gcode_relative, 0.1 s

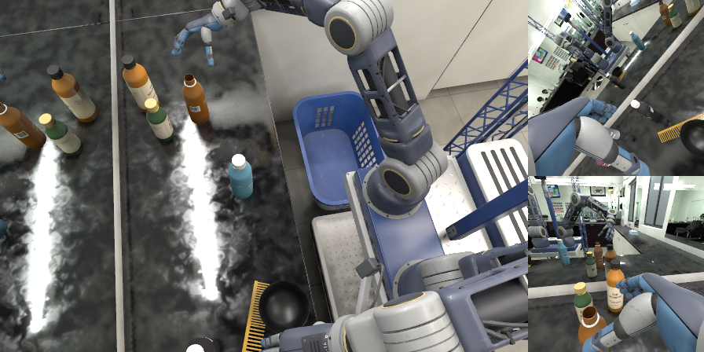R 671 -520 219, 37 64 -67, 87 -50 0, 81, tips 13 -10 103, 18 89 104, 3 90 105, -11 90 102. L 556 179 383, 0 0 -100, -100 0 0, 81, tips 13 10 103, 18 -89 104, 3 -89 105, -11 -90 102. Camera 606 167 992, -7 -39 -92, -98 17 0

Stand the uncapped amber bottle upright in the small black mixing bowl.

G4 P0
